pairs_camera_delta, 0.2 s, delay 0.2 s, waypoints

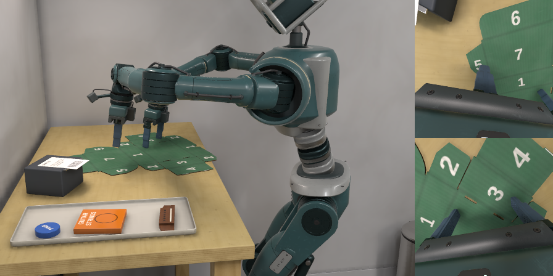R -197 6 1778, -16 94 32, 29 -26 92, 110. L -274 14 1494, -15 96 25, 0 -25 97, 0. Base. Camera 512, 0 -96 -27

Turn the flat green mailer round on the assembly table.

R: position x=+26 y=+10 z=+7 rotation rx=-0.6 ry=+13.6 rz=+2.6 | L: position x=-1 y=+0 z=+0 rotation rx=-0.1 ry=+0.0 rz=+0.0 | base forward=-1 left=+0 turn_left=+0.0
